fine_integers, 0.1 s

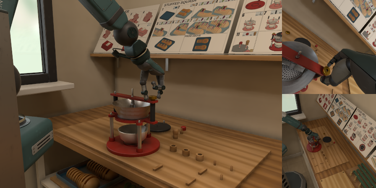R 349 -369 224, 0 0 -100, 59 -81 0, 24, tips 15 20 124, 15 73 125, 6 44 73. Base. Camera -472 -366 382, 98 4 -18, 4 -100 0
34877,-36936,22419,-29840,-9738,9,2376,1507,2007,12443,1490,7343,12532,638,4425,7346,0,0,0

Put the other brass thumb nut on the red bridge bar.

34921,-36917,22962,-29853,-9720,38,2404,1535,1969,12442,1484,7360,12529,637,4378,7390,-2,0,4
